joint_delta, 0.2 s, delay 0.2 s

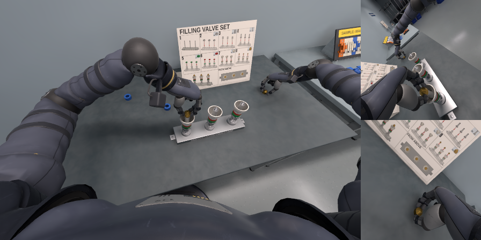R joints 84 52 -99 49 123 -48 -47, 670 -446 16, 0 0 -100, 86 50 0, 18, tips 15 30 125, 24 62 126, 6 63 126, -10 40 66, -21 39 60. L joints 70 30 -57 126 79 -82 15, 380 -5 167, 0 0 -100, -27 96 0, 15, tips 16 -31 124, 24 -61 125, 6 -60 125, -10 -43 56, -22 -42 50. Torso joints 686. Base. Camera 121 4 505, 55 3 -83, 6 -100 0

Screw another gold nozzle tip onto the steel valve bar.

R505504502507498493496483t502526490i498488496m499488494r500500497l500500497 L492494510454584506338486t500495499i499503499m500501500r500500500l500500501 B500500500
